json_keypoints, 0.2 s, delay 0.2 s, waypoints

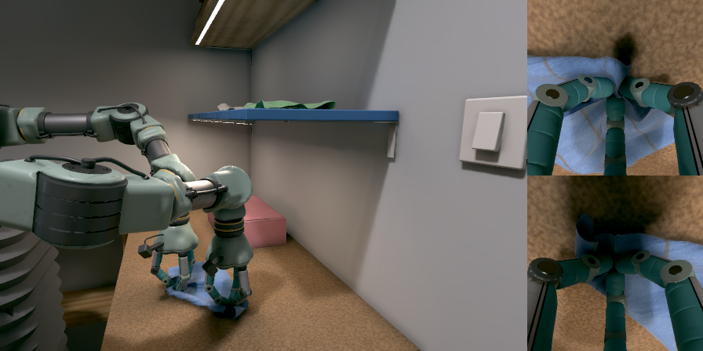R 591 -191 12, 1 0 -100, -42 91 0, 3, tips 0 -11 143, 7 4 143, -7 5 143. L 492 -92 12, 0 0 -100, -97 26 0, 5, tips 0 12 144, 9 -5 143, -9 -5 143. Base. Camera 458 -805 385, 31 94 -17, 95 -31 1
{"right": {"points": [589.3, -191.8, 131.9, 595.7, -201.9, 11.9, 586.0, -181.0, 11.9], "thumb": [0.0, -11.3, 143.4], "index": [7.4, 4.4, 143.1], "middle": [-7.3, 4.6, 143.1]}, "left": {"points": [492.0, -91.6, 132.1, 479.4, -88.7, 12.1, 504.0, -95.3, 12.1], "thumb": [0.0, 12.0, 143.6], "index": [8.7, -5.2, 143.2], "middle": [-8.9, -4.7, 143.1]}, "base": [0.0, 0.0, 0.000]}

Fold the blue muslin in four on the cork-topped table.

{"right": {"points": [587.6, -190.3, 125.7, 592.4, -198.6, 5.7, 584.0, -180.4, 5.8], "thumb": [0.0, -8.1, 142.9], "index": [1.1, 0.6, 140.9], "middle": [-1.0, 0.8, 140.9]}, "left": {"points": [492.6, -92.1, 128.2, 483.0, -90.0, 8.2, 502.3, -95.2, 8.2], "thumb": [0.0, 7.8, 142.9], "index": [3.7, -2.4, 141.4], "middle": [-4.0, -1.9, 141.4]}, "base": [-0.3, 0.0, 0.000]}
